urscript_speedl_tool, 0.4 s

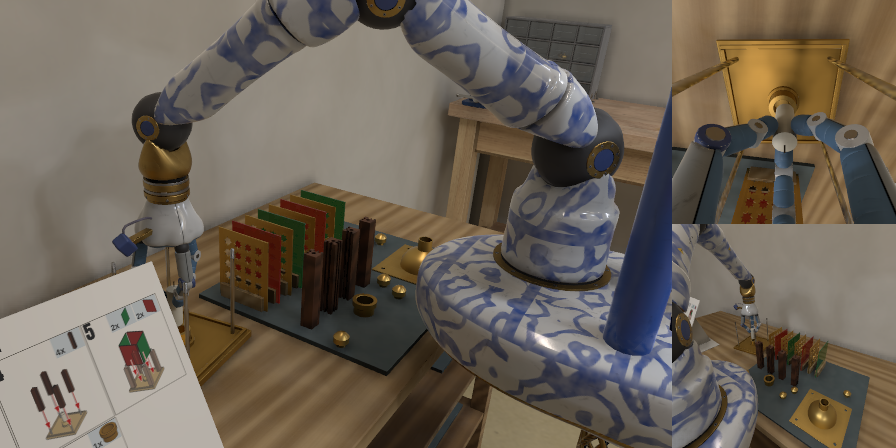R -206 443 757, 1 100 1, -61 0 79, 17, tips 0 -15 146, 14 8 146, -16 9 146. Base. Camera 542, 2 39 92, 100 -6 0

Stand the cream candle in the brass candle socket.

speedl(in_tool([-0.002, -0.005, 0.023, -0.01, -0.01, 0.00]), a=5)
rq_move(250)
set_thumb([0.000, 0.000, 0.000])
set_index([0.000, 0.000, 0.000])
set_middle([0.000, 0.000, 0.000])
set_base([0.000, 0.000, 0.000])
